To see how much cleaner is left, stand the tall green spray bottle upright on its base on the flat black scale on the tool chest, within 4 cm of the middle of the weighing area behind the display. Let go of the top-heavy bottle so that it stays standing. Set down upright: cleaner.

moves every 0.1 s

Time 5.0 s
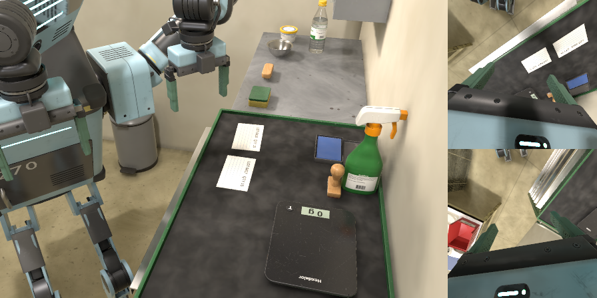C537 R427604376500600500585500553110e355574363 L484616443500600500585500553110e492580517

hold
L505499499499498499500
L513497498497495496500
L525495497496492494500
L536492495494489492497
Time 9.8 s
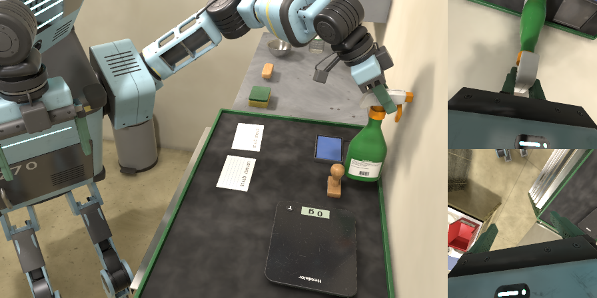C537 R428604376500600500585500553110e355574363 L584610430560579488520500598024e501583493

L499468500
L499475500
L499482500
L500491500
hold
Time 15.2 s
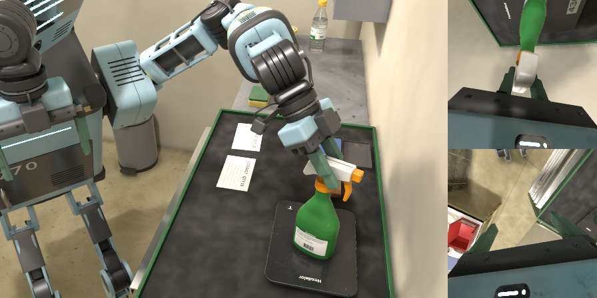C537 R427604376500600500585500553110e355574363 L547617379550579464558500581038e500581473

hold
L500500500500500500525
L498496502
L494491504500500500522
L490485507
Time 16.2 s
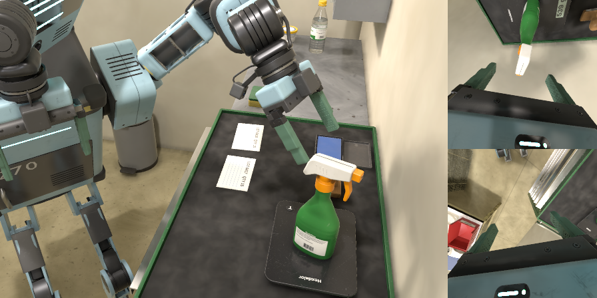C537 R427604376500600500585500553110e355574363 L537601387550579464558500581104e495575480

L485476511
L490484508
L495492504
hold
hold
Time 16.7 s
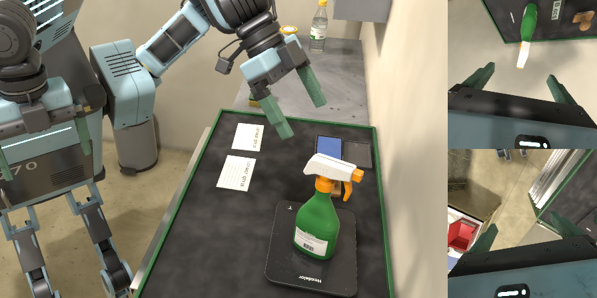C537 R427604376500600500585500553110e355574363 L532594390550579464558500581110e493572483

hold
hold
L501501499
hold
hold
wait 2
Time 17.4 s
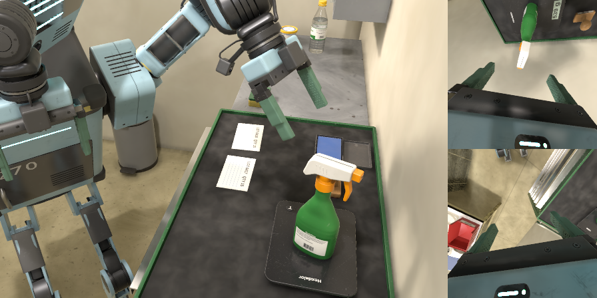C537 R428604376500600500585500553110e355574363 L532594390550579464558500581110e493572483

hold
hold
hold
hold
hold
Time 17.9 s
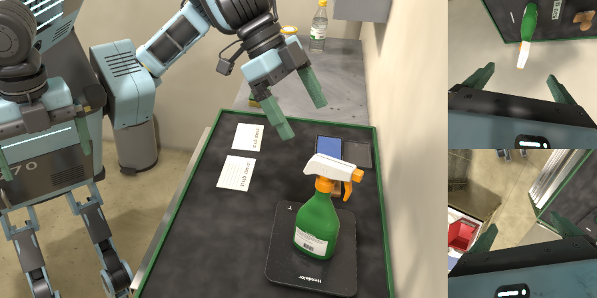C537 R427604376500600500585500553110e355574363 L532594390550579464558500581110e493572483

done
